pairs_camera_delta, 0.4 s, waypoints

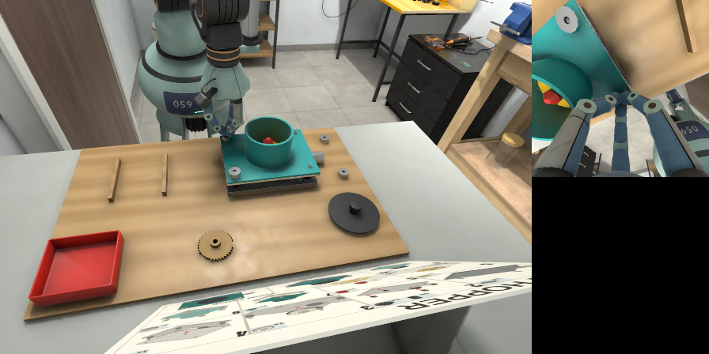R -82 -104 643, -4 71 70, -65 -55 52, 0, tips 0 -6 147, 6 3 147, -6 5 147. Base. Camera 470, 5 -70 -71

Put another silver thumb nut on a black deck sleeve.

position x=+29 y=-48 z=-37 rotation rx=+0.5 ry=-8.9 rz=-9.0 grip=+34 thumb thumb_x=+0 thumb_y=-19 thumb_z=-1 index index_x=+16 index_y=+9 index_z=-1 middle middle_x=-15 middle_y=+8 middle_z=+0 | base forward=+0 left=+0 turn_left=+0.0
